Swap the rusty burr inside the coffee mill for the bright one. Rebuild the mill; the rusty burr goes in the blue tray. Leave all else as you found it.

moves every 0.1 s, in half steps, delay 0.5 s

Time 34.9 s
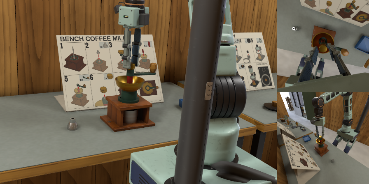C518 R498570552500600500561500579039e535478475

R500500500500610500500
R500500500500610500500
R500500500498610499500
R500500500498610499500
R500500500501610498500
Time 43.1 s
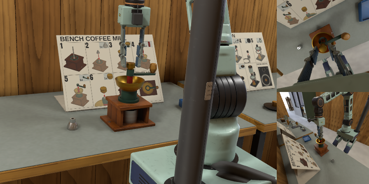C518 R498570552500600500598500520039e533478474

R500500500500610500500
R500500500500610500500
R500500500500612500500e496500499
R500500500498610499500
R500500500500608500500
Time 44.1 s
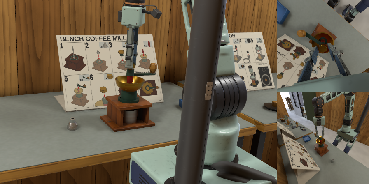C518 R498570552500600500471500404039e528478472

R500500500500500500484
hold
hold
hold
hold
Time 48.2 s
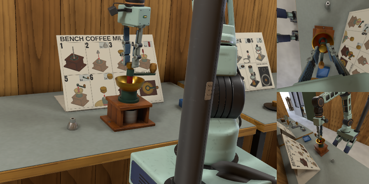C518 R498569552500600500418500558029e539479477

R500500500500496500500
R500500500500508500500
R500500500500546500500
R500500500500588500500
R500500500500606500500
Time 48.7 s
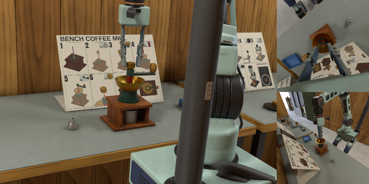C518 R498569552500600500402500481039e542479479

R500500500500610500500
R500500500500612500500
R500500500498612499500
R500500500498610499500
R500500500501608498500
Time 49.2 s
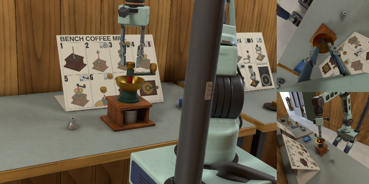C518 R498569552500600500403500524039e541479478

R498500499501608498500
R500500500500608500500
R500500500500610500500
R500500500500612500500
R500500500500610500500
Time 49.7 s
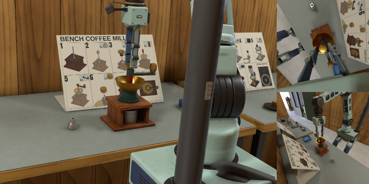C518 R498569552500600500472500596039e538479477

R500500500500610500500
R500500500500610500500
R500500500498610499500
R500500500498610499500
R498500499500610500500
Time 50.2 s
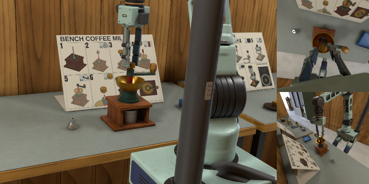C518 R498569552500600500568500573039e535478475

R500500500500610500500
R500500500500610500500e497500498
R500500500501608498500
R500498500501608498500
R500500500500608500500
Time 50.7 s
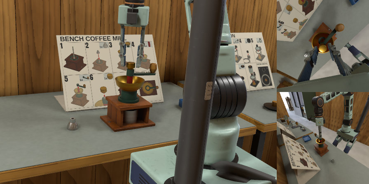C518 R498569552500600500598500479039e532478474

R502500501500612500500
R500500500500610500500
R498500499500610500500
R500500500501608498500
R500500500501600498500
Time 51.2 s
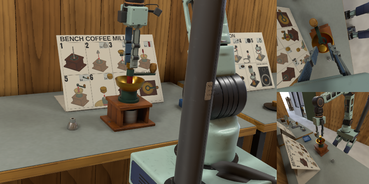C518 R498569552500600500531500405039e530478473

R500500500500562500500
R500500500500522500500
R500500500500504500500
R500500500500500500484
hold
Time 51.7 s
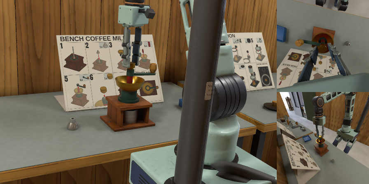C518 R498569552500600500435500424039e527478471

hold
hold
hold
hold
R500500500500500500490
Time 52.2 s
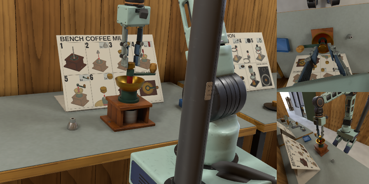C518 R498569552500600500422500438035e526479471

hold
hold
hold
hold
R498500499500454500500
R498500499500408500500
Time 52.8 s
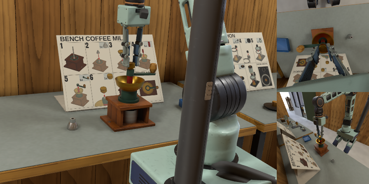C518 R498569552500600500422500438029e526479471

R498500499500390500500
R498500499500390500500
R498500499499388502500
R498502499499390502500
R498502499500390500500
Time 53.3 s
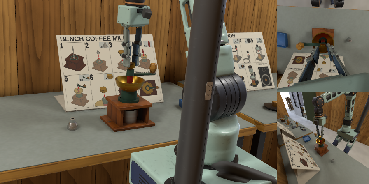C518 R498569552500600500438500421029e526479471

R498502499500390500500
R498502499499392502500
R498502499499390502500
R498502499499390502500
R498502499500390500500
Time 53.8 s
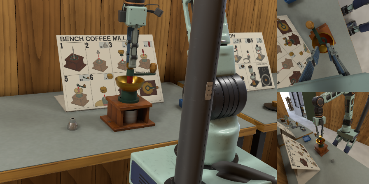C518 R499569552500600500536500407029e529478472

R498502499500388500500
R498502499499388502500
R500502497497390500500
R500502497498392499500
R500502497499390502500
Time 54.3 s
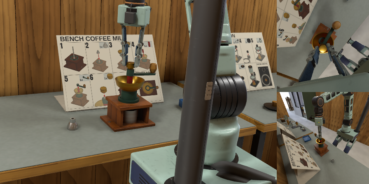C518 R498569552500600500598500483029e532478474

R500502497499390502500
R500502497500390500500
R501502498498392499500
R500502500498390499500
R500502500500388500500
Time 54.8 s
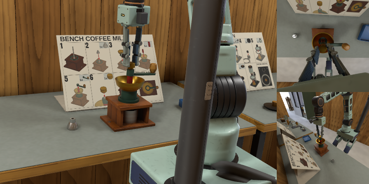C518 R498569552500600500565500576029e535478475

R500502500499390502500
R500502500499390502500
R500502500500388500500
R500502500500392500500
R500504500500390500500e519504511
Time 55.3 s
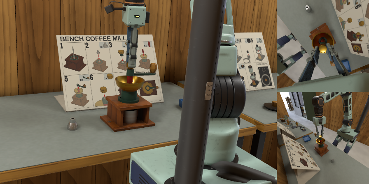C518 R498569552500600500467500594029e537478476

R500504500500398500510
R500504500499434502500
hold
R500498500500496500500
R500498500500508500500
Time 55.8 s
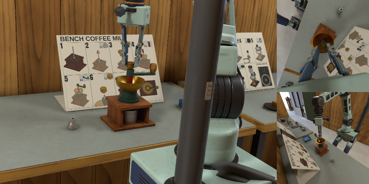C518 R498569552500600500402500520029e541479477

R500500500500546500500
R500500500500588500500
R500500500501608498500
R500500500500610497500
R500500500498610499500
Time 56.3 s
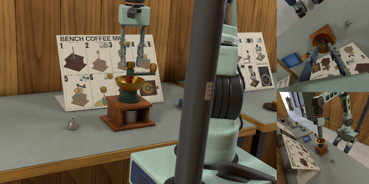C518 R498569552500600500402500481039e543479479

R500500500500610500500
R500500500500610500500
R500500500500610500500
R499500502500610500500
R500500500500612500500
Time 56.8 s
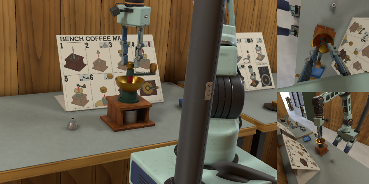C518 R498569552500600500421500562039e540479478

R500500500501612498500
R500500500498610499500
R500500500500610500500
R502500501500610500500
R498498499500610500500
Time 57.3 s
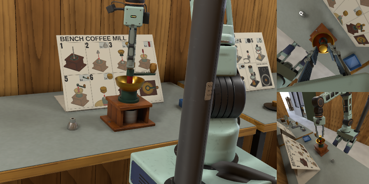C518 R498569552500600500512500599039e537479476

R498500499500610500500
R500500500500610500500
R500500500498608499500
R500500500498608499500
R500500500500608500500
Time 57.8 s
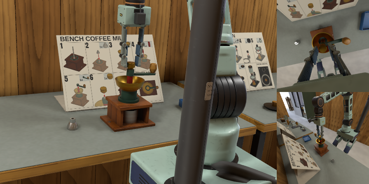C518 R498569552500600500592500539039e534478475

R500500500501610498500
R500500500501612498500
R500500500500608500500
R500500500500608500500
R500500500500610500500
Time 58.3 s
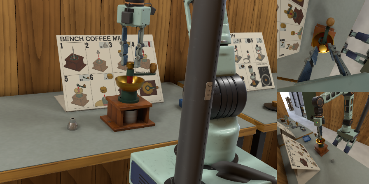C518 R498569552500600500581500442039e531478474

R500500500500608500500
R500500500500610500500
R500500500501602498500
R500500500501564498500
hold
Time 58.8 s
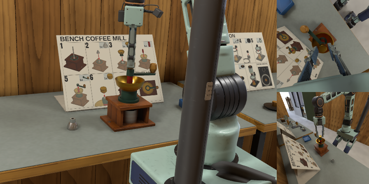C518 R498569552500600500491500400039e529478472

hold
R500500500500500500484
hold
hold
hold
